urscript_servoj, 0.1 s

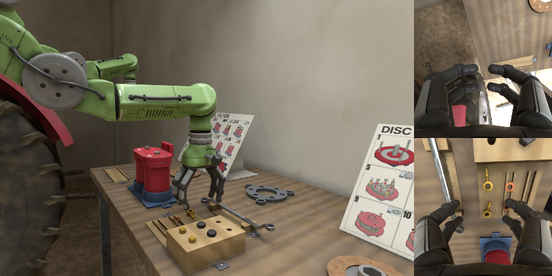R joints 1 -1 41 52 144 111 -37, 519 -205 860, 0 0 -100, -100 0 0, 81, tips 18 -49 147, 18 47 146, -18 46 146, -18 -49 146. L joints 30 15 56 36 51 -136 97, 529 458 1032, 0 0 -100, -24 -97 0, 15, tips 19 15 131, 18 -16 131, -18 -15 131, -18 16 131. Torso joints 830. Base. Camera 195 -734 1109, 54 83 -14, 84 -54 2
servoj([0.0197, -0.0258, 0.7100, 0.9107, 2.5154, 1.9376, -0.6454]) # right
rq_move(92) # right
set_thumb([0.018, -0.049, 0.147]) # right
set_index([0.018, 0.047, 0.146]) # right
set_middle([-0.018, 0.046, 0.146]) # right
set_ring([-0.018, -0.049, 0.146]) # right
servoj([0.5276, 0.2625, 0.9743, 0.6224, 0.8898, -2.3699, 1.6935]) # left
rq_move(225) # left
set_thumb([0.019, 0.015, 0.131]) # left
set_index([0.018, -0.016, 0.131]) # left
set_middle([-0.018, -0.015, 0.131]) # left
set_ring([-0.018, 0.016, 0.131]) # left
set_torso([0.830])
set_base([0.000, 0.000, 0.0000])

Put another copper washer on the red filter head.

servoj([0.0098, -0.0612, 0.7230, 0.9371, 2.5123, 1.9457, -0.6389]) # right
rq_move(107) # right
set_thumb([0.018, -0.045, 0.145]) # right
set_index([0.018, 0.042, 0.144]) # right
set_middle([-0.018, 0.042, 0.144]) # right
set_ring([-0.018, -0.044, 0.146]) # right
rq_move(224) # left
set_thumb([0.019, 0.016, 0.131]) # left
set_base([0.000, 0.000, 0.0003])
